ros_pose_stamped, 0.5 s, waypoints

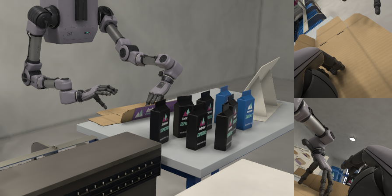R 434 -83 856, 65 59 -48, 52 12 85, 96, tips 15 -11 123, 26 102 126, 5 102 125, -16 102 121, -39 100 104. L 605 76 819, -7 3 -100, 6 100 3, 96, tips 15 12 123, 26 -104 125, 5 -106 125, -16 -107 122, -40 -102 103. Base. Camera 1880 -1417 1354, -65 72 -24, 74 67 3
right_pose: {position: {x: 0.4337, y: -0.0834, z: 0.8563}, orientation: {x: 0.450, y: 0.734, z: 0.489, w: 0.143}}
right_gripper: {position: 0.0960}
right_thumb: {thumb_x: 0.0151, thumb_y: -0.0110, thumb_z: 0.1234}
right_index: {index_x: 0.0255, index_y: 0.1017, index_z: 0.1257}
right_middle: {middle_x: 0.0050, middle_y: 0.1024, middle_z: 0.1251}
right_ring: {ring_x: -0.0157, ring_y: 0.1020, ring_z: 0.1214}
right_little: {little_x: -0.0393, little_y: 0.1001, little_z: 0.1042}
left_pose: {position: {x: 0.6047, y: 0.0761, z: 0.8194}, orientation: {x: -0.030, y: -0.999, z: -0.016, w: 0.035}}
left_gripper: {position: 0.0960}
left_thumb: {thumb_x: 0.0150, thumb_y: 0.0123, thumb_z: 0.1229}
left_index: {index_x: 0.0258, index_y: -0.1040, index_z: 0.1249}
left_middle: {middle_x: 0.0050, middle_y: -0.1062, middle_z: 0.1248}
left_ring: {ring_x: -0.0161, ring_y: -0.1066, ring_z: 0.1216}
left_little: {little_x: -0.0397, little_y: -0.1018, little_z: 0.1033}
base: {forward: 0.0000, left: 0.0000, turn_left: 0.000}

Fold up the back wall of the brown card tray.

right_pose: {position: {x: 0.4850, y: -0.0901, z: 0.8418}, orientation: {x: 0.450, y: 0.733, z: 0.490, w: 0.139}}
right_thumb: {thumb_x: 0.0152, thumb_y: -0.0088, thumb_z: 0.1238}
right_index: {index_x: 0.0255, index_y: 0.1027, index_z: 0.1258}
right_middle: {middle_x: 0.0050, middle_y: 0.1022, middle_z: 0.1250}
right_ring: {ring_x: -0.0158, ring_y: 0.1028, ring_z: 0.1217}
right_little: {little_x: -0.0390, little_y: 0.1002, little_z: 0.1044}
left_pose: {position: {x: 0.5996, y: 0.0798, z: 0.7985}, orientation: {x: -0.031, y: -0.999, z: -0.017, w: 0.031}}
left_gripper: {position: 0.0956}
left_thumb: {thumb_x: 0.0153, thumb_y: 0.0122, thumb_z: 0.1229}
left_index: {index_x: 0.0262, index_y: -0.1058, index_z: 0.1250}
left_middle: {middle_x: 0.0050, middle_y: -0.1057, middle_z: 0.1256}
left_ring: {ring_x: -0.0159, ring_y: -0.1060, ring_z: 0.1214}
left_little: {little_x: -0.0398, little_y: -0.1015, little_z: 0.1030}
base: {forward: 0.0001, left: 0.0000, turn_left: 0.000}
